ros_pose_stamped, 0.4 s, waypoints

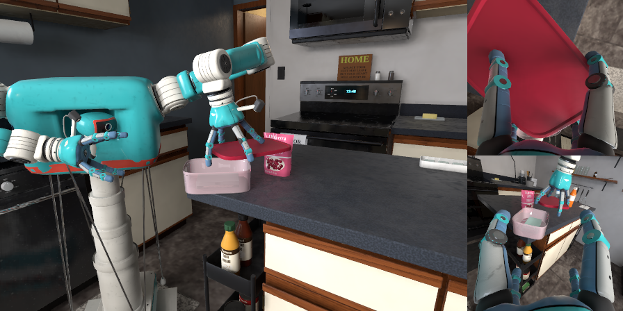R 357 138 117, 8 99 -15, 83 -15 -54, 126, tips 0 -73 123, 73 0 123, 0 73 123, -73 0 123. L 408 434 118, -3 24 -97, 96 26 3, 126, tips 0 79 120, 81 0 120, 0 -80 119, -75 0 122. Camera 1076 301 299, -95 18 -27, 19 98 -2
right_pose: {position: {x: 0.3569, y: 0.1384, z: 0.1169}, orientation: {x: -0.682, y: -0.333, z: -0.331, w: 0.561}}
right_gripper: {position: 0.1261}
right_thumb: {thumb_x: 0.0000, thumb_y: -0.0726, thumb_z: 0.1231}
right_index: {index_x: 0.0727, index_y: 0.0000, index_z: 0.1235}
right_middle: {middle_x: 0.0000, middle_y: 0.0730, middle_z: 0.1228}
right_ring: {ring_x: -0.0728, ring_y: 0.0000, ring_z: 0.1230}
left_pose: {position: {x: 0.4082, y: 0.4339, z: 0.1179}, orientation: {x: -0.602, y: -0.790, z: -0.084, w: 0.086}}
left_gripper: {position: 0.1261}
left_thumb: {thumb_x: 0.0000, thumb_y: 0.0785, thumb_z: 0.1200}
left_index: {index_x: 0.0810, index_y: 0.0000, index_z: 0.1200}
left_middle: {middle_x: 0.0000, middle_y: -0.0801, middle_z: 0.1188}
left_ring: {ring_x: -0.0753, ring_y: 0.0000, ring_z: 0.1215}

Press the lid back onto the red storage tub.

right_pose: {position: {x: 0.3570, y: 0.1384, z: 0.1168}, orientation: {x: -0.681, y: -0.334, z: -0.331, w: 0.561}}
right_thumb: {thumb_x: 0.0000, thumb_y: -0.0717, thumb_z: 0.1231}
right_index: {index_x: 0.0732, index_y: 0.0000, index_z: 0.1234}
right_middle: {middle_x: 0.0000, middle_y: 0.0729, middle_z: 0.1229}
right_ring: {ring_x: -0.0727, ring_y: 0.0000, ring_z: 0.1231}
left_pose: {position: {x: 0.3527, y: 0.3835, z: 0.1115}, orientation: {x: -0.697, y: -0.707, z: -0.092, w: 0.075}}
left_thumb: {thumb_x: 0.0000, thumb_y: 0.0411, thumb_z: 0.1281}
left_index: {index_x: 0.0854, index_y: 0.0000, index_z: 0.1167}
left_middle: {middle_x: 0.0000, middle_y: -0.0259, middle_z: 0.1268}
left_ring: {ring_x: -0.0760, ring_y: 0.0000, ring_z: 0.1214}
